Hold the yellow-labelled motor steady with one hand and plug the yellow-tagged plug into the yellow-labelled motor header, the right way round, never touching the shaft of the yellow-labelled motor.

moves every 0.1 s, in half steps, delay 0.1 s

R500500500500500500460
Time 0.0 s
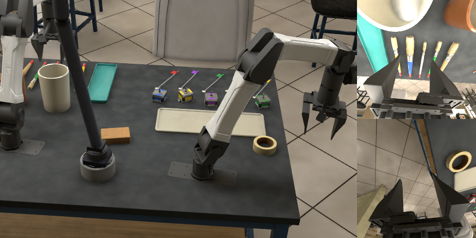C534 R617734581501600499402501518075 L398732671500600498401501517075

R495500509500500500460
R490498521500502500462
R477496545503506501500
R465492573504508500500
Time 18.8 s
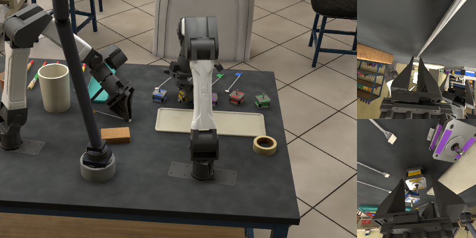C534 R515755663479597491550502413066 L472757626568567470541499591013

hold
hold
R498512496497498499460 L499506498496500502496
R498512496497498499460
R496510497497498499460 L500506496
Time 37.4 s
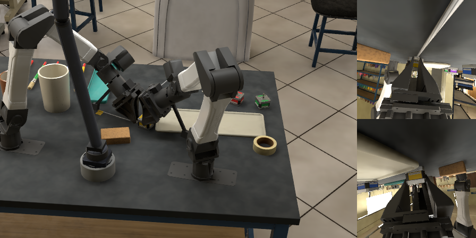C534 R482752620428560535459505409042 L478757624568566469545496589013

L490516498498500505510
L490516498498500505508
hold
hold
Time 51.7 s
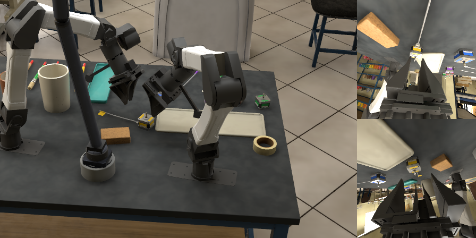C534 R493738615441577526459500409068 L471740627549583473546501589026

R503494505501500497500
hold
hold
hold
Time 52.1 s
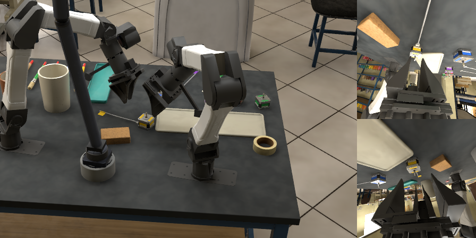C534 R493738614442577525460499409068 L470739627549583474545502589026

hold
hold
hold
hold
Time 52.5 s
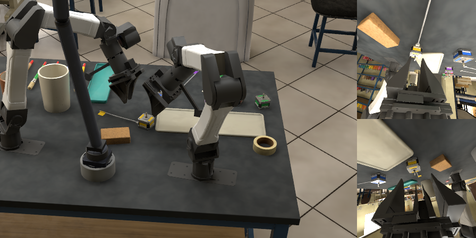C534 R493738614442577525459499409068 L470739627549583474545502589026

hold
hold
hold
hold
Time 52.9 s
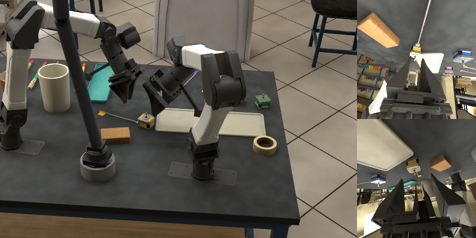C534 R493738614442577525459499409068 L470739627549583474545501589026

done
